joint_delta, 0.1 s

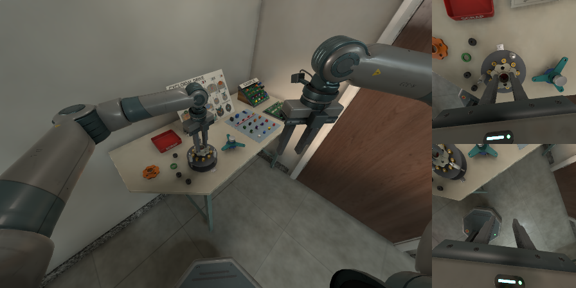R joints 106 56 -84 131 -71 98 -104, 439 -264 1008, 0 0 -100, 0 -100 0, 50. L joints 85 18 -85 92 85 -93 113, 620 31 856, 0 0 -100, 64 -77 0, 33. Torso joints 619. Base. Camera 137 -7 1347, 71 -5 -70, -7 -100 0

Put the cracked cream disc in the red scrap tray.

L508500505501508492501468 B500500500
